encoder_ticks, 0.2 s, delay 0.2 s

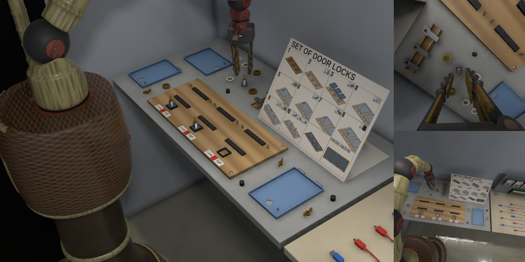R joints -17 46 25 68 0 40 -41, 692 207 896, 0 0 -100, -85 53 0, 32. Torso joints 349. Base. Camera 86 -1443 1959, 19 77 -61, 95 -31 -10
1851,2575,2334,2824,2048,2503,1587,32,349,0,0,2048

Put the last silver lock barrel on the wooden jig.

1850,2587,2335,2816,2048,2497,1577,32,349,0,0,2048
